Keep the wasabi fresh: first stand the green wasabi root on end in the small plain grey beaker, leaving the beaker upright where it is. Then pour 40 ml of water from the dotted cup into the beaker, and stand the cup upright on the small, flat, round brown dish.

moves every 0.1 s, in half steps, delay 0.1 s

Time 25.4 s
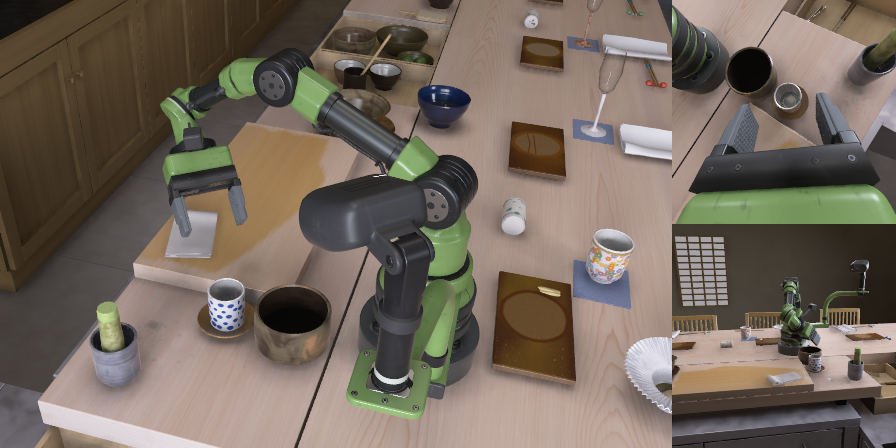C535 R465652460533565431410500457072

hold
hold
hold
hold
hold
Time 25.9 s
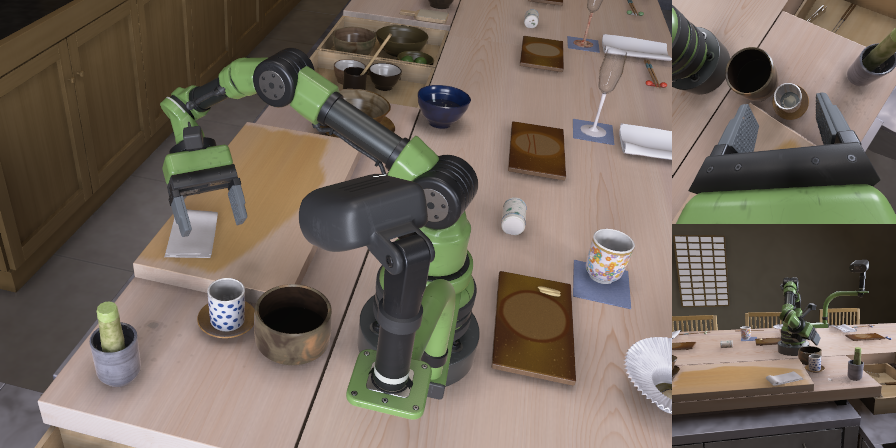C535 R465652460533565431410500457072

hold
hold
hold
hold
hold
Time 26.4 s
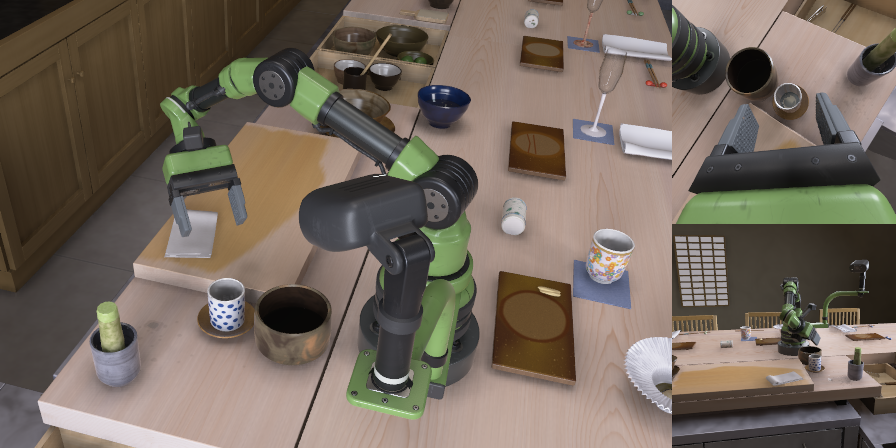C535 R465652460533565431410500457072

hold
hold
hold
hold
hold
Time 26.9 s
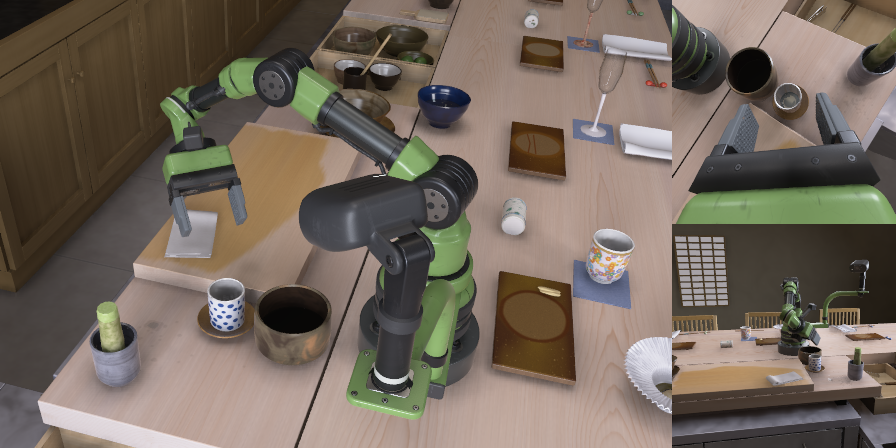C535 R465652460533565431410500457072

done
